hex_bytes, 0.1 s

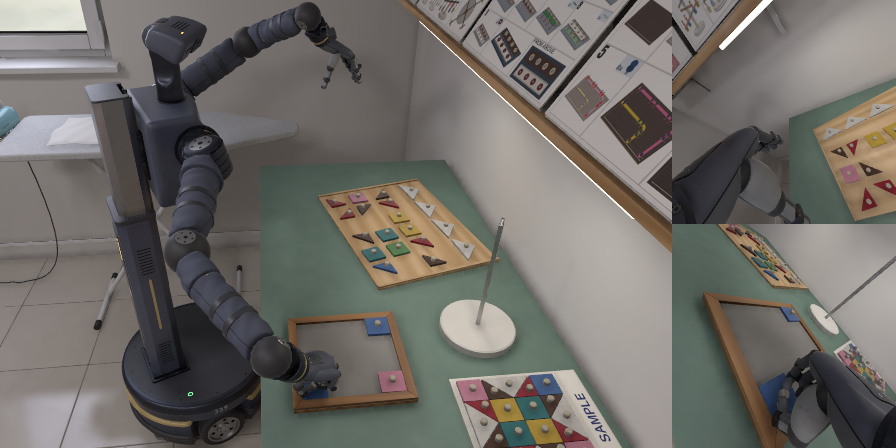R -21 902 721, 3 100 3, 76 -4 64, 3, tips 18 33 106, 18 58 108, 7 45 63, -10 43 56, -22 41 51. L 29 522 1547, 0 100 0, -87 0 -49, 96, tips 15 12 123, 21 -106 124, 4 -106 125, -13 -107 122, -28 -104 102. Base. Camera 1740, 1 56 83, 100 -2 0

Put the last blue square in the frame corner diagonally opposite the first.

7FE7FC7F7800800800FFF7FF7E080C7F9828818800800800800800800800800800800800800800800800000800800800800800800800800800800800800800800800800800800
